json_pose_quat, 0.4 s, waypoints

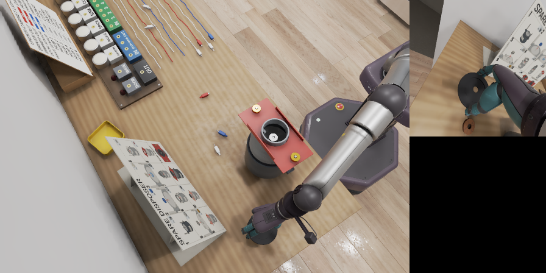R 810 179 63, 0 0 -100, 97 -23 0, 93, tips 15 -6 124, 24 101 125, 6 102 125, -10 40 59, -21 40 53. Base. Camera 1023 260 1207, -18 -37 -91, -85 53 -5
{"arm": {"position": [0.810, 0.179, 0.063], "rotation": [0.001, 0.786, 0.619, 0.000], "gripper": 0.093, "thumb": [0.015, -0.006, 0.124], "index": [0.024, 0.101, 0.125], "middle": [0.006, 0.102, 0.125], "ring": [-0.010, 0.040, 0.059], "little": [-0.021, 0.040, 0.053]}, "base": [0.000, 0.000, 0.000]}

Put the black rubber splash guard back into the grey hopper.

{"arm": {"position": [0.780, 0.144, 0.167], "rotation": [-0.001, 0.843, 0.538, 0.000], "gripper": 0.078, "thumb": [0.016, 0.015, 0.126], "index": [0.023, 0.090, 0.127], "middle": [0.006, 0.092, 0.126], "ring": [-0.010, 0.041, 0.057], "little": [-0.021, 0.041, 0.051]}}
